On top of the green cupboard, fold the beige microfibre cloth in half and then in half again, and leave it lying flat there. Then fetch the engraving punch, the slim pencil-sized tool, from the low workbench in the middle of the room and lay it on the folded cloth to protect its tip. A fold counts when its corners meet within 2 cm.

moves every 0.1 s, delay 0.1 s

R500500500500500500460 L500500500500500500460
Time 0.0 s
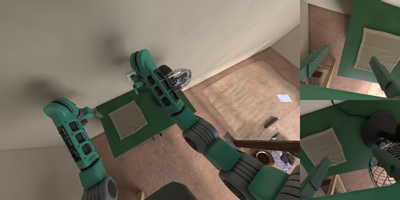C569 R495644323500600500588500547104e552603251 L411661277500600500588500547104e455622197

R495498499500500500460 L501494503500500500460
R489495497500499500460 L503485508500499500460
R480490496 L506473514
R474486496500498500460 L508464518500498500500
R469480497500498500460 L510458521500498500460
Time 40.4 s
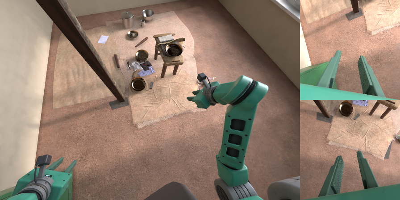C569 R555620300481591536572488569032e581615201 L418619228481591536593529476040e486615151

B518457452
B521448443
B522443437
B523440434
B524439432
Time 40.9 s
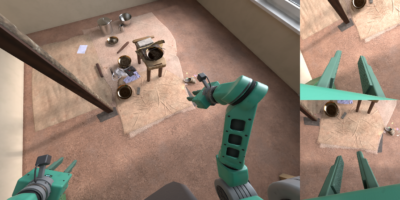C569 R556620300481591536572488569032e581616200 L418620228481591536593529476040e486615151

B523442435
B521448441
B518454448
B514465460
B510477473
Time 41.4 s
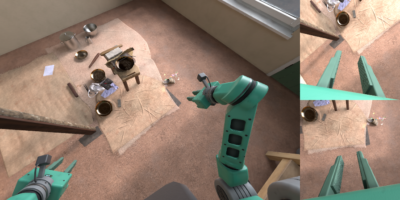C569 R556620300481591536572488569032e581616200 L418620228481591536593529476040e486615150

B505489486
B504495492
B511492487
B521483474
B531474461
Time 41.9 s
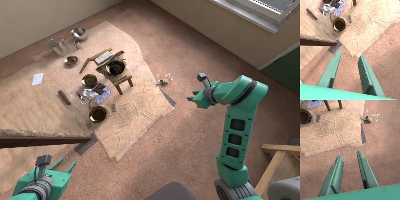C570 R555620300481591536572488569032e581615201 L418619227481591536593529475040e486615151

B539467450
B545462441
B549458435
B550456434
B549457434
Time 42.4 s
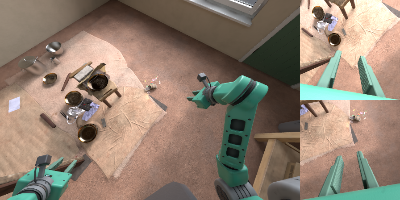C569 R556620300481591536572488569032e581616201 L418619228481591536593529476040e486615151

B546460438
B541465446
B535470454
B526478466
B516487478
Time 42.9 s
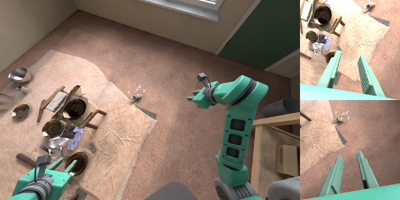C569 R556620300481591536572488569032e581616200 L418620228481591536593529476040e486615150

B508494489
B507498492
B516497483
B530494469
B543490455
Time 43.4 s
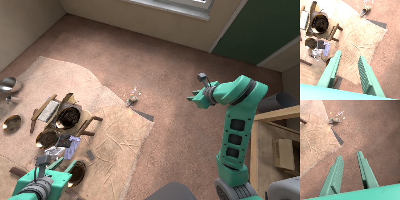C570 R556620300481591536572488569032e581615201 L418619227481591536593529475040e486615151

B552488446
B559486439
B562484434
B563483432
B562484434
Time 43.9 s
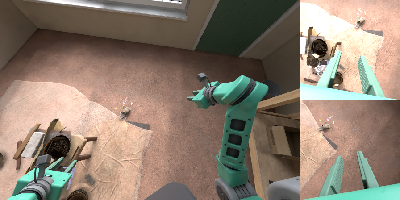C569 R556620300481591536572488569032e581616201 L418619228481591536593529476040e486615151

B557486440
B550488447
B541491457
B530493468
B517496481
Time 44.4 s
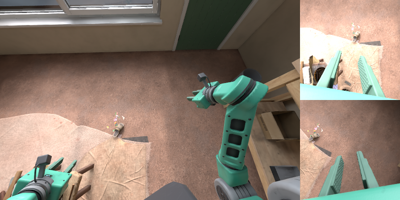C569 R556620300481591536572488569032e581616200 L418620228481591536593529476040e486615150

hold
hold
hold
hold
hold
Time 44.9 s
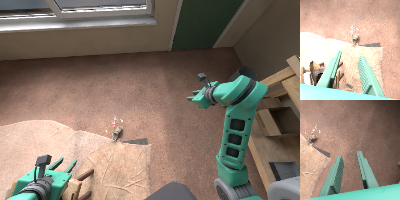C569 R556620300481591536572488569032e581615201 L418620228481591536593529476040e486615151

hold
hold
hold
hold
R500501500 L500501500
